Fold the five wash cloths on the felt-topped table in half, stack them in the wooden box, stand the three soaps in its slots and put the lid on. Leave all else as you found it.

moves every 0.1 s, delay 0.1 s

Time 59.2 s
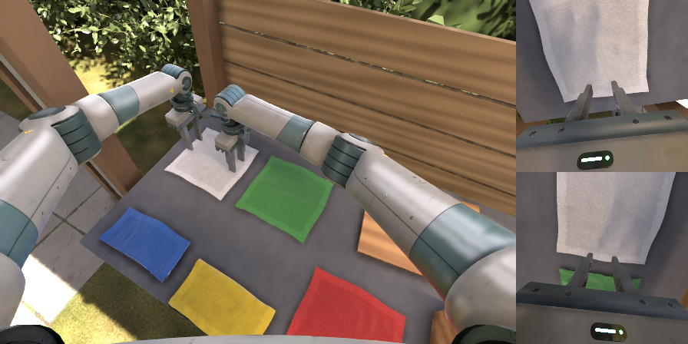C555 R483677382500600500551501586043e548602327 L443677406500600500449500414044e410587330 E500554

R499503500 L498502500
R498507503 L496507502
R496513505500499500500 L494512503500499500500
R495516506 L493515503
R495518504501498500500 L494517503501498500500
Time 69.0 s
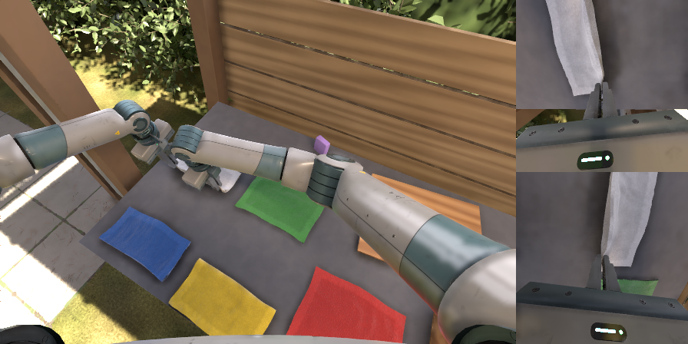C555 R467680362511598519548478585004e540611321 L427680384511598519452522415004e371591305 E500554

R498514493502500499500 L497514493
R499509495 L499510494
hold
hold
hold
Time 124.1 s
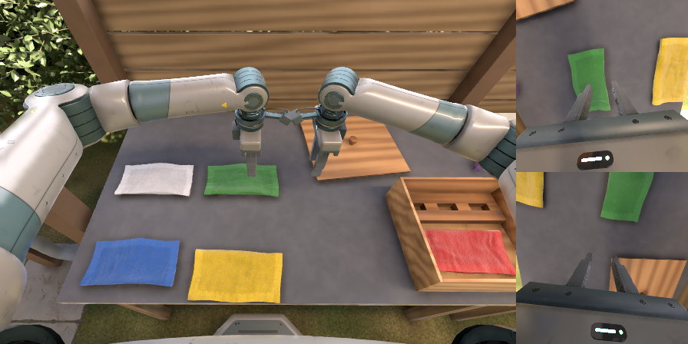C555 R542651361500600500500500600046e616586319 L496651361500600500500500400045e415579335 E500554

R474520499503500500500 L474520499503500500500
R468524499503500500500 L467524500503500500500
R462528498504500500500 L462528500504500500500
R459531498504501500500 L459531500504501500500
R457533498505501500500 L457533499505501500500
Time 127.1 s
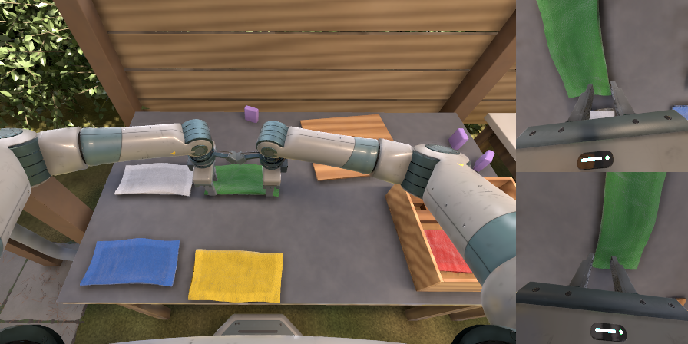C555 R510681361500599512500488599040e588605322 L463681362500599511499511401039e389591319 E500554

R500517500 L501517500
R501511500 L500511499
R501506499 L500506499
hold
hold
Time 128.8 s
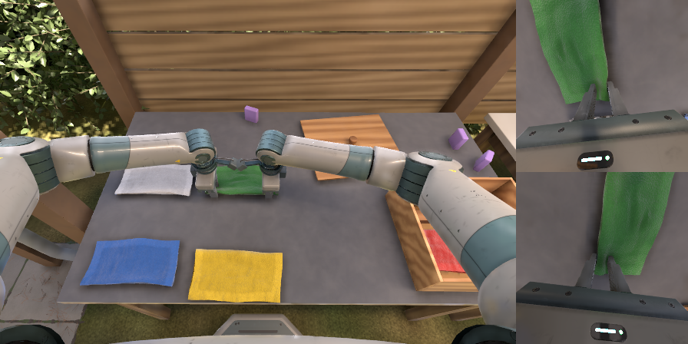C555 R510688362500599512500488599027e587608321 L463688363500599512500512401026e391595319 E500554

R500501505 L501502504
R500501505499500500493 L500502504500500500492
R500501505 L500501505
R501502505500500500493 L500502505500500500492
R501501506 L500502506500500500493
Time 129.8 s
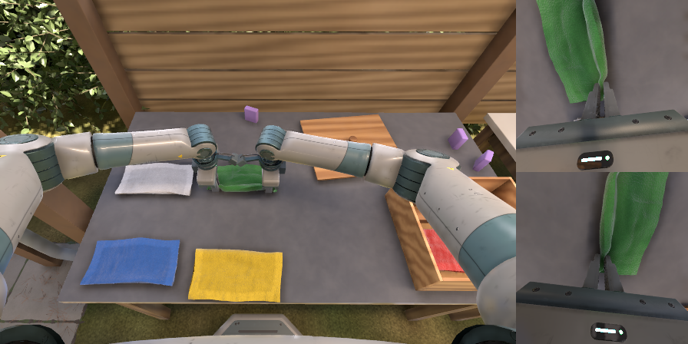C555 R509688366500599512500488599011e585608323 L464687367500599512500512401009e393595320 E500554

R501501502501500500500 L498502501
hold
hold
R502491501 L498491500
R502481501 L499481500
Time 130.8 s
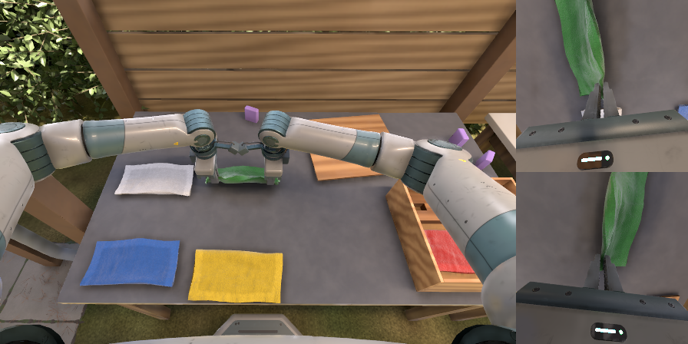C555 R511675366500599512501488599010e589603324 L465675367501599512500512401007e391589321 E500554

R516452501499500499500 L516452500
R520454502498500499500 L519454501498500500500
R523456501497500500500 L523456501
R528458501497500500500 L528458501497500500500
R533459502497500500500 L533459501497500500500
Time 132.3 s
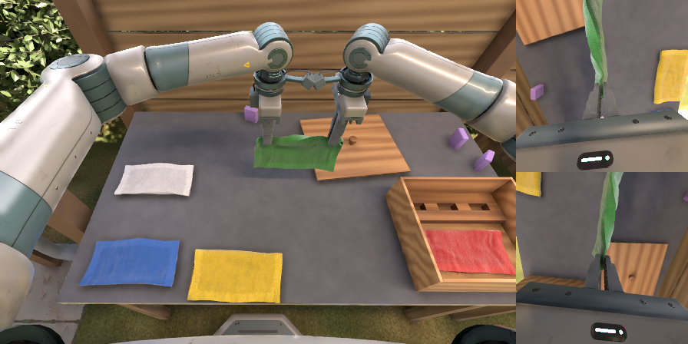C555 R554633371500600502501498600010e620577319 L508633371500600501500501400007e427568339 E500554

R526493502 L526493501
L513496500
hold
hold
hold
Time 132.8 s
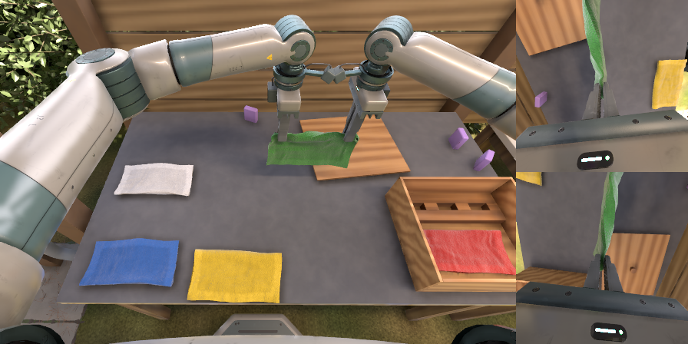C555 R563631372500600501500499600010e626574315 L517631372500600500500500400007e438567340 E500554

hold
hold
hold
L498499498
R498499498 L497499499
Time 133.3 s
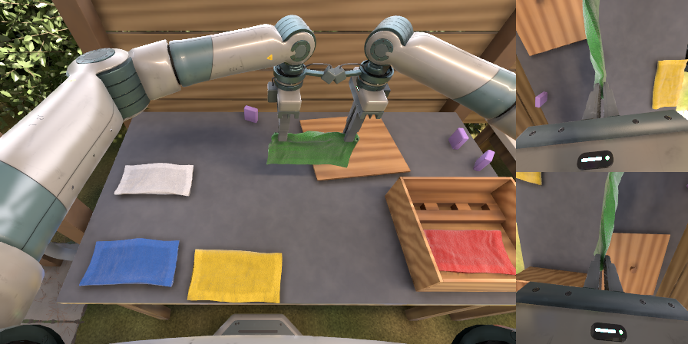C555 R563631372500600501501499600010e626574315 L517631372500600500500500400007e438567340 E500554

hold
L498499499
hold
hold
hold
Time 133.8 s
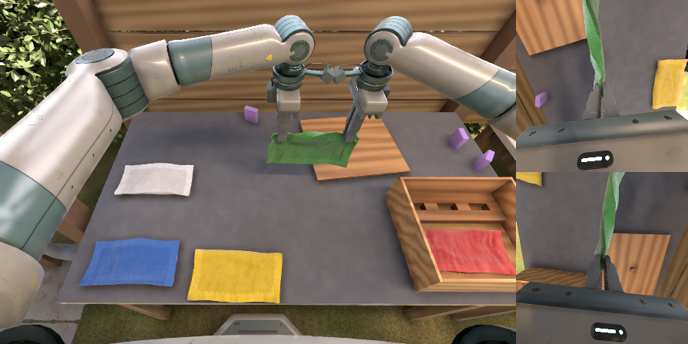C555 R563632372500600501500499600010e626574315 L517631372500600500500500400007e437567340 E500554

hold
R499498499
hold
hold
hold
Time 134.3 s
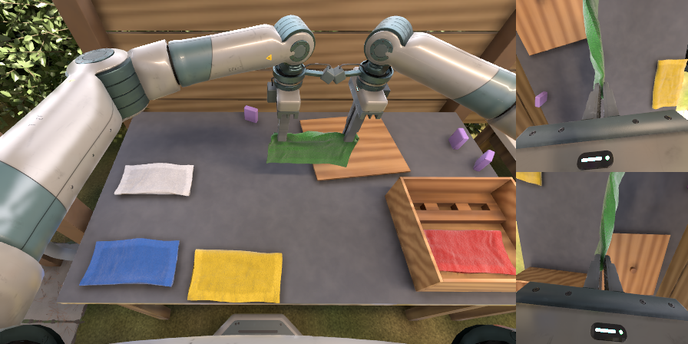C555 R563631372500600500501500600010e626574315 L517631372500600500500500400007e437567340 E500554

hold
hold
B498495500
B495488500
B491479500
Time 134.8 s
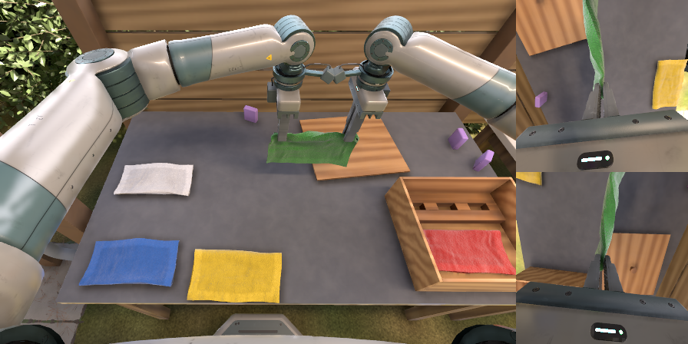C555 R563631371500600500501500600010e626574315 L517631372500600500500500400007e438567340 E500554

R503499497500500500500 B487471500
B484462499
B481455499
B479449499
B477444499
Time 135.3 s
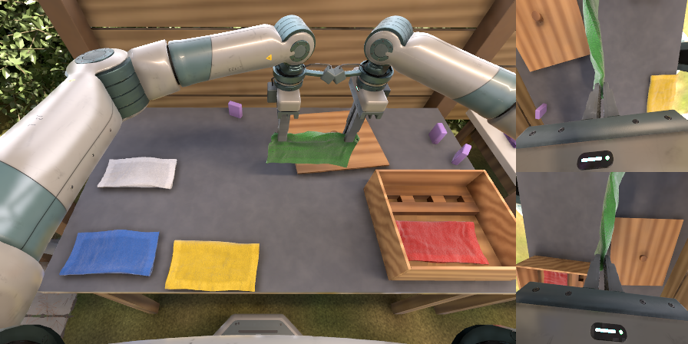C555 R563631371500600500500500600010e624574316 L517631371500600500500500400007e435567341 E500554

B475440499
B473437499
R500499499 B472434499
B471433499
B471432499
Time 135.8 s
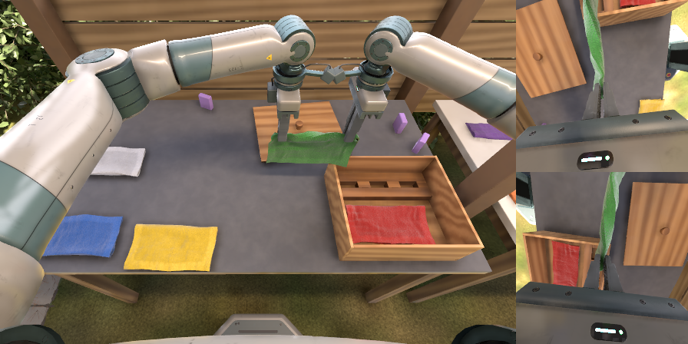C555 R563631371500600500500500600010e623574317 L517631372500600500500500400007e434567342 E500554

B472433499
B473435499
B474439499
B476443499
B478449499
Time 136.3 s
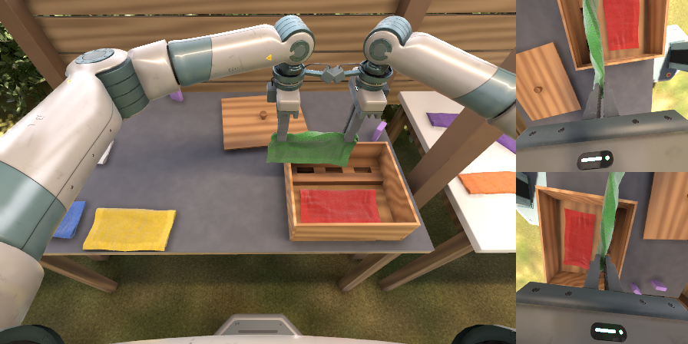C555 R562632372500600500500500600010e622574317 L516631372500600500500500400007e434567341 E500554

B480455499
B483461499
B487468500
B490476500
B494485500
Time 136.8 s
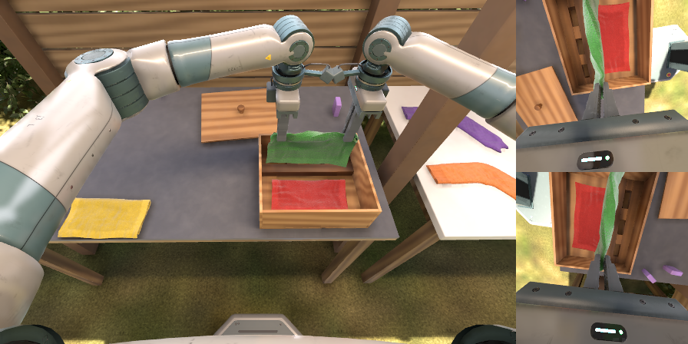C555 R562631372500600500500500600010e623575317 L516631372499600500500500400007e435567341 E500554

B497493500
hold
hold
hold
hold
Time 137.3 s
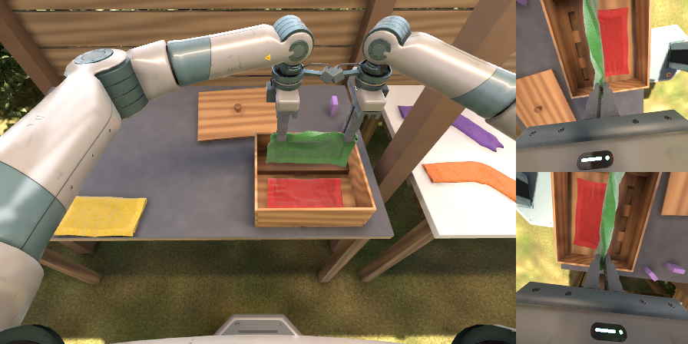C555 R562631372500600500500500600010e626574316 L516631372500600500500500400007e438567340 E500554

hold
R500507499 L500507499
R499515500 L498515500
R498525501 L498526501
R499532503 L499532502
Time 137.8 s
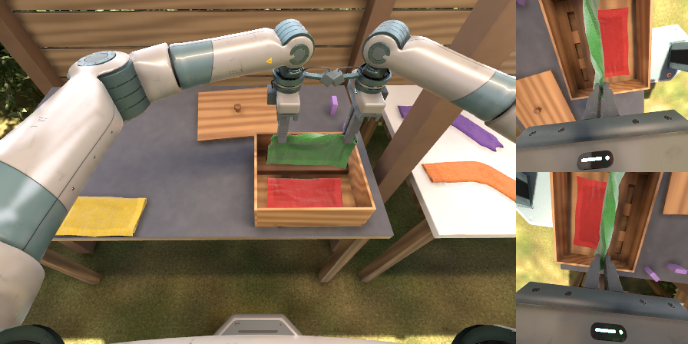C555 R563634372500600500501500600010e625575316 L517634372500600500500500400007e437568340 E500554

R500537503 L501538502
R501540503 L501540502
R501540502 L501540502
R500538502500499500500 L500538502
R500534502 L499533502
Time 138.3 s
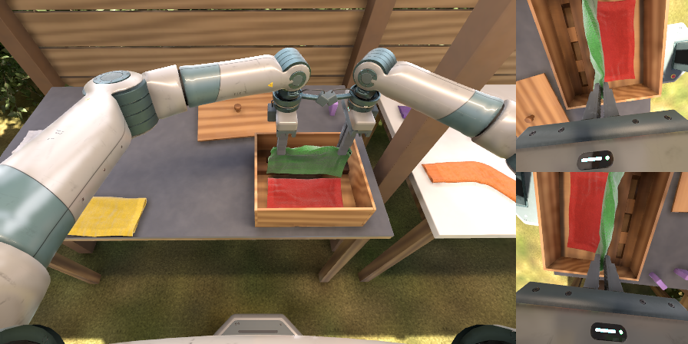C555 R563649373500600500500500600010e624582314 L517649373499600500500500400007e439575338 E500554

R500528501 L499528500
R500522497502500500500 L499522497502500500500
R499516493 L500517493
R499513489503500500500 L500513488503500500500
R500511485504500500500 L499511485504499500500
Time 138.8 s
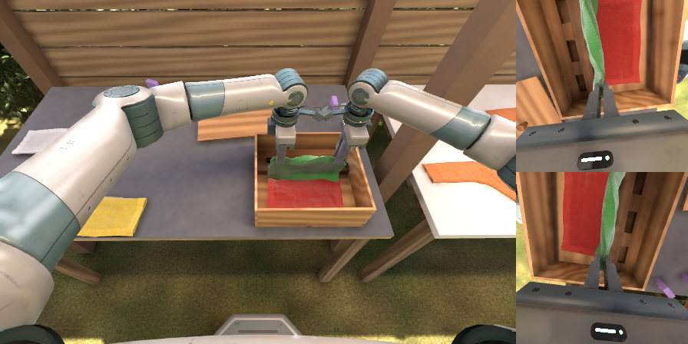C555 R563660373500600501500499600010e623588312 L518660373499600501500501400007e441581337 E500554

R500511482505500500500 L498511481505499500500
R499511478505500500500 L498512478505500500500
R499512476505500500500 L499512476505500499500
R499513475506500500500 L500513475506500499500
R499515474506500500500 L499515475506500500500
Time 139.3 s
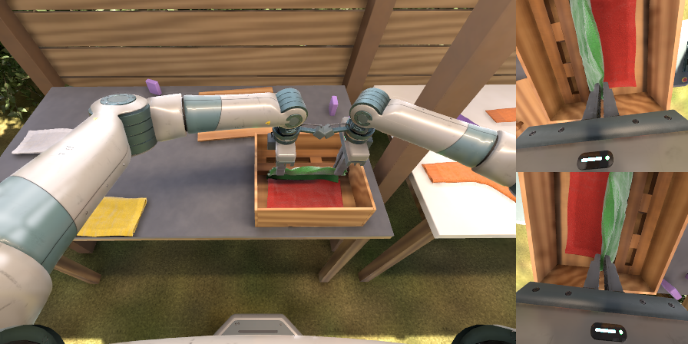C555 R563665366500600508500492600010e628591307 L517665365500600508500508400007e437585336 E500554

R499516474506500500500 L499516474506500500500
R499516475506500500500 L499517475506500500500
R499517476506500500500e510507484 L499517476506500500500
R499517478505500500500 L499518477505500500500
R499518479505500500500 L499518479505500500500
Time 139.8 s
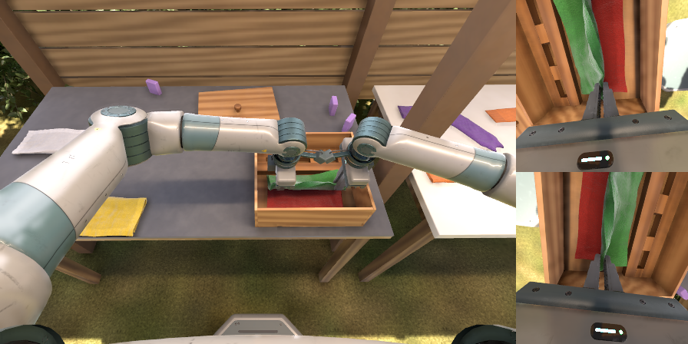C555 R563672356500599516500484599010e633595299 L518672356500599516500516401007e435590334 E500554

R500518482504500500500 L499518482504500500500
R500518485503500500500 L499517485503500500500
R499516488503500500500 L499516488503500500500
R499514491 L499514491
R499509494 L499510494
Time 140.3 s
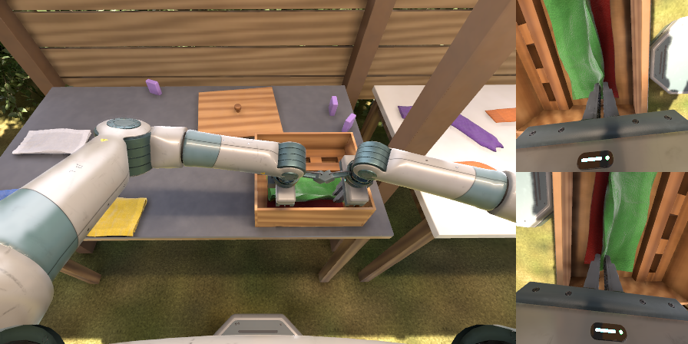C555 R563679350500598521500479598010e635598294 L518679350500598521500521402007e434596332 E500554

hold
hold
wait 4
R499499499 L498499499
hold
hold
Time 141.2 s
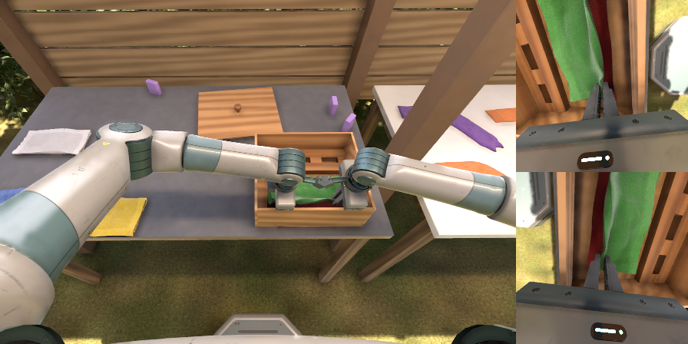C555 R563681349500598522500478598010e635599293 L517681349500598522500522402007e435598331 E500554

R499492503499500499500 L499491503499500500500
R499484507498500499500 L499483507498500500500
R499474513496500500500 L499474513497500500500
R499469517495500500500 L498471517496500500500
R499466521494500500500 L499467521494500500500
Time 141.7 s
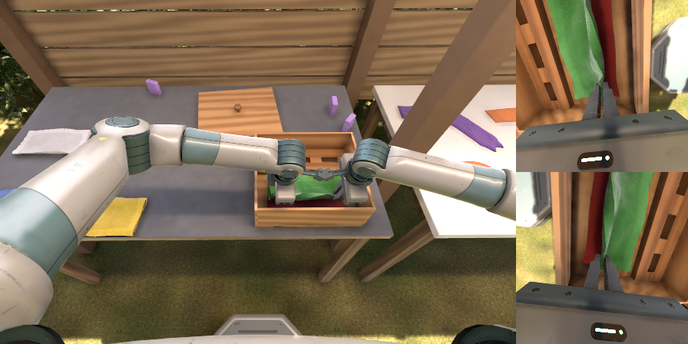C555 R563677352500598519500481598010e635598295 L517676352500598519500519402007e434595332 E500554

R498465524494500500500 L499465524494500500500
R499465528493500500500 L499464527493500500500
R499465530493500500500 L499465530493500500500
R499467532493500500500 L499467533493500500500
R499469534494500499500 L499470534493500500500
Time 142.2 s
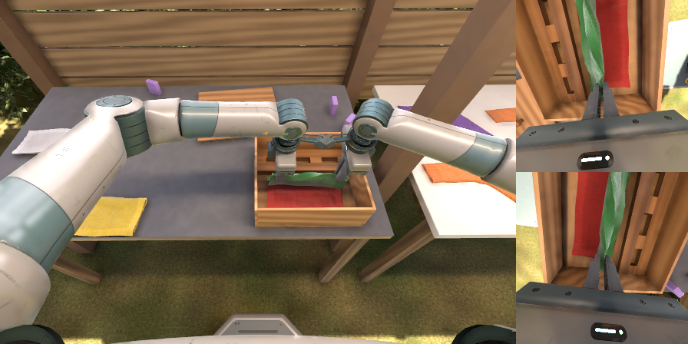C555 R563663363500599510500490600010e631591303 L517663362500599510500510401007e435586336 E500554

R499472534494500499500 L499473534494500500500
R499476533495500499500 L499477532494500500500
R499480530496500500500 L499480530495500500500
R499484525497500500500 L499484525
R499489517498500500500 L499489517498500500500
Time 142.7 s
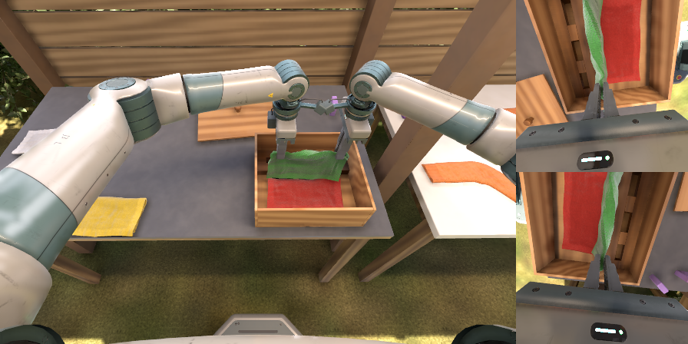C555 R563654376500600502500498600010e624585313 L517654376500600501500501400007e440578338 E500554

hold
hold
hold
hold
hold
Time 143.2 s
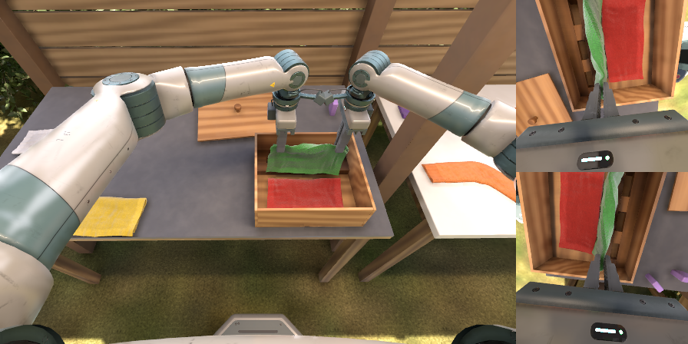C555 R563652379500600500500500600010e621584316 L517652379500600500500500400007e443576338 E500554

hold
hold
hold
hold
hold
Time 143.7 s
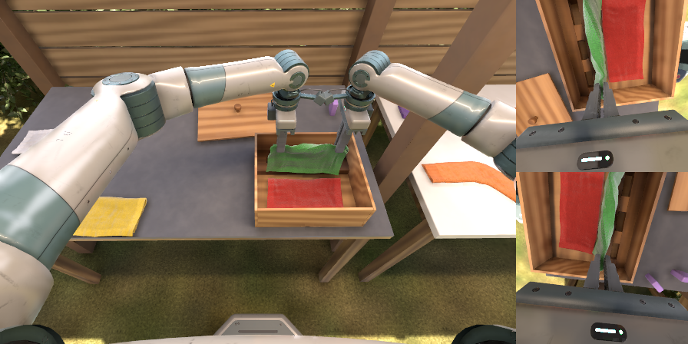C555 R563652379500600500500500600010e621584316 L517652379499600500500500400007e443576338 E500554

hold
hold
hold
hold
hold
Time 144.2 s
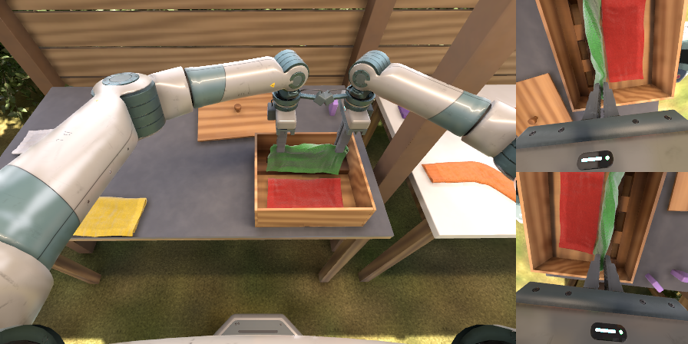C555 R563652379500600500500500600010e621584316 L517652379499600500500500400007e443576338 E500554

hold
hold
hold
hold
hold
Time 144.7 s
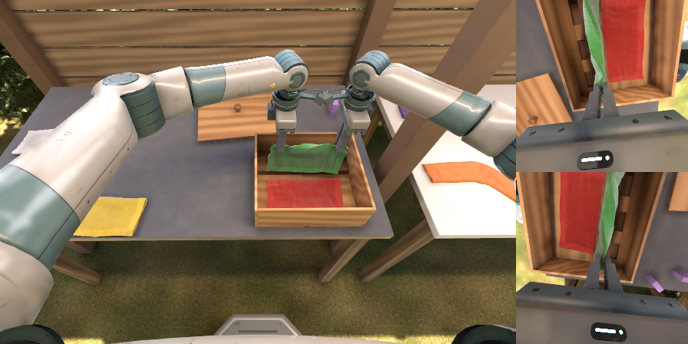C555 R563652379500600500500500600010e621584316 L517652379499600500500500400007e443576338 E500554

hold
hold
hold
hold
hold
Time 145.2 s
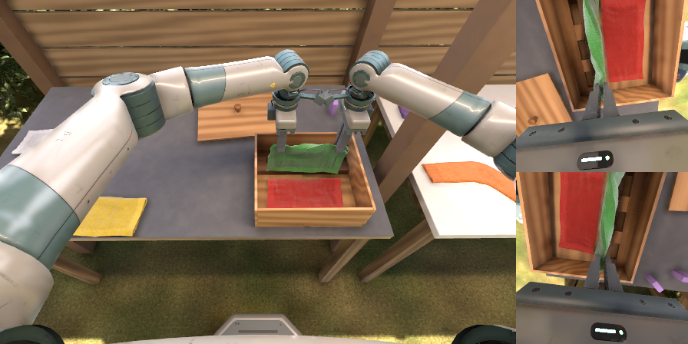C555 R563652379500600500500500600010e621584316 L517652379499600500500500400007e443576338 E500554

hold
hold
R499503498 L498503498
R499507497 L498508497
R499511495 L498512495
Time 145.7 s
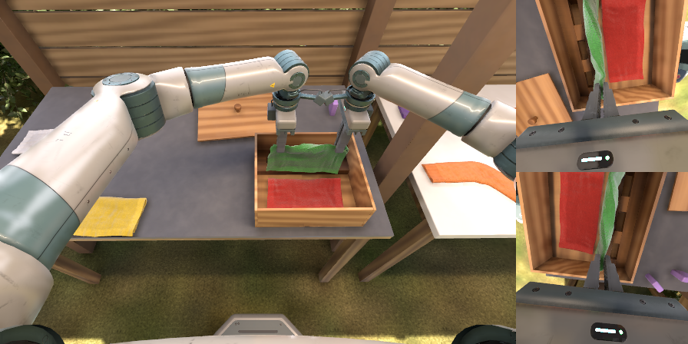C555 R563653379500600500500500600010e621584316 L517652379499600500500500400007e443576338 E500554

R499512493 L499512493
R499510490 L499510490
R499508486502500500500 L499507486502499500500
R500505483503500500500 L499505483503500500500
R499504480504500500500 L499504479504500500500
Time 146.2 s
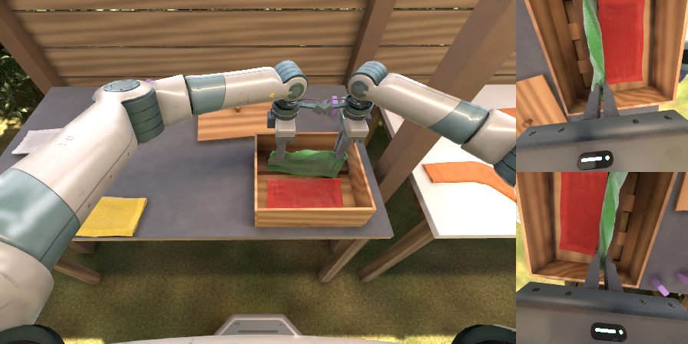C555 R563657376500600501500499600010e622586314 L517657376499600501500501400007e442579337 E500554

R500504478504500500500 L499505477504500500500
R499505476504500500500 L499505476504500500500
R499506476504500500500e513503487 L499506476504500500500
R499507476504500500500 L499506476504500499500
R499509476504500500500 L499509476504500500500
